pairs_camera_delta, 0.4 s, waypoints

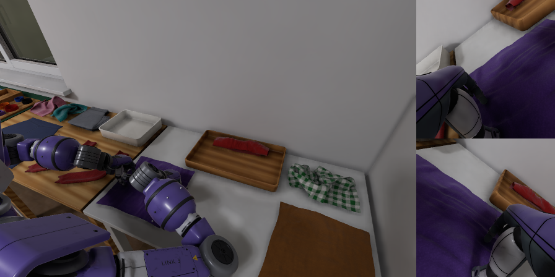R -145 203 827, 3 79 61, 41 -57 71, 29, tips 15 16 124, 15 77 125, 6 43 74, -10 40 66. L -329 160 893, 3 79 61, -41 57 -72, 29, tips 15 -16 125, 15 -77 126, 6 -44 74, -10 -40 66. Base. Camera 1468, -3 -79 -61

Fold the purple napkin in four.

R: position x=+3 y=-4 z=+5 grip=-1 thumb thumb_x=+0 thumb_y=+0 thumb_z=+0 index index_x=+0 index_y=-1 index_z=+1 middle middle_x=+0 middle_y=+0 middle_z=+0 ring ring_x=+0 ring_y=+0 ring_z=+0 | L: position x=+3 y=-4 z=+5 grip=+1 thumb thumb_x=+0 thumb_y=-1 thumb_z=+0 index index_x=+0 index_y=+0 index_z=+0 middle middle_x=+0 middle_y=+0 middle_z=+0 ring ring_x=+0 ring_y=+0 ring_z=-1 | base forward=+0 left=+0 turn_left=+0.0
